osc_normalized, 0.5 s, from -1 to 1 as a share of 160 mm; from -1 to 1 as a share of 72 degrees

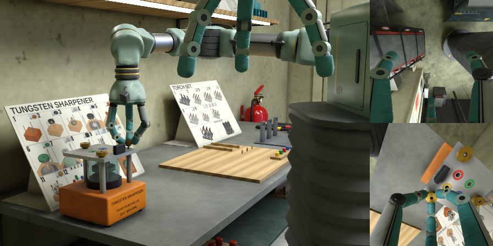R 572 -203 188, 0 0 -100, 90 -43 0, 18, tips 0 -17 145, 15 8 146, -15 8 145. L 346 359 387, 0 0 -100, 0 -100 0, 142, tips 0 82 147, 71 -41 147, -71 -41 147. Base. Camera 411 849 397, 2 -99 -16, -100 -2 0

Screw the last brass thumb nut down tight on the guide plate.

[0.002, 0.003, -0.019, -0.001, 0.001, -0.160, 0.95, 0.000, 0.000, 0.000, 0.000, 0.000, 0.000, 0.000, 0.000, 0.000, 0.000, 0.000, 0.000, 0.000, 0.000, 0.000, -1.00, 0.000, 0.000, 0.000, 0.000, 0.000, 0.000, 0.000, 0.000, 0.000, 0.000, 0.000, 0.000]
